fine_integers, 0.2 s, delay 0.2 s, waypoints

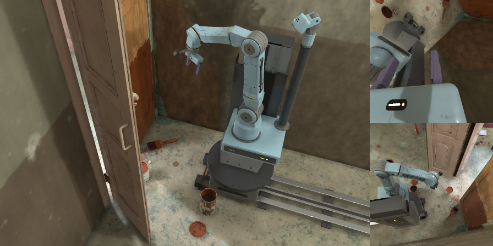R -31 -381 923, 4 -16 -99, -53 -84 12, 72. Base. Camera 1454 95 2147, -64 -21 -74, -33 95 1
-3103,-38080,92341,28789,-8150,1261,7199,0,0,0

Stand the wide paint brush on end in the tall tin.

-3112,-38080,88546,28790,-8153,1261,7199,0,57,0
